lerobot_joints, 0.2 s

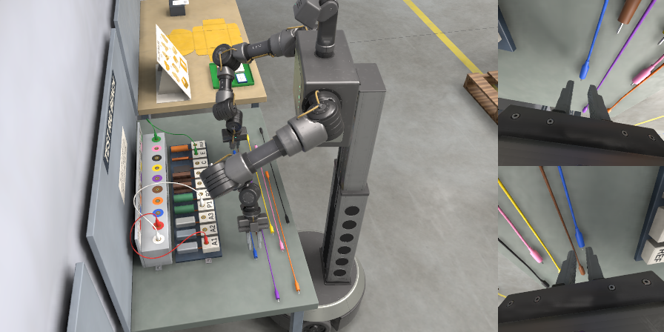R joints 70 21 -121 102 -74 -31 -102, 385 -255 57, 4 -29 -96, 99 15 0, 18. L joints 70 20 -135 111 -75 -30 -70, 295 327 56, -7 44 -90, -99 -15 0, 26. Torso joints 910. Base. Camera 290 1429 1494, 1 -73 -68, -100 0 -2
{"right_j1.pos": 69.9, "right_j2.pos": 20.9, "right_j3.pos": -121.4, "right_j4.pos": 102.2, "right_j5.pos": -73.6, "right_j6.pos": -30.5, "right_j7.pos": -101.7, "right_grip.pos": 17, "left_j1.pos": 70.0, "left_j2.pos": 20.2, "left_j3.pos": -135.4, "left_j4.pos": 111.4, "left_j5.pos": -75.1, "left_j6.pos": -29.7, "left_j7.pos": -70.3, "left_grip.pos": 24, "t1.pos": 910.5, "forward.pos": 0.0, "left.pos": 0.0, "turn_left.pos": 0.0}

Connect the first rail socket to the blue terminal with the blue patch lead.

{"right_j1.pos": 68.1, "right_j2.pos": 20.7, "right_j3.pos": -121.8, "right_j4.pos": 99.2, "right_j5.pos": -71.4, "right_j6.pos": -31.3, "right_j7.pos": -104.3, "right_grip.pos": 17, "left_j1.pos": 68.1, "left_j2.pos": 20.0, "left_j3.pos": -135.6, "left_j4.pos": 108.2, "left_j5.pos": -73.5, "left_j6.pos": -30.5, "left_j7.pos": -72.6, "left_grip.pos": 24, "t1.pos": 910.4, "forward.pos": -0.1, "left.pos": 0.0, "turn_left.pos": 0.0}
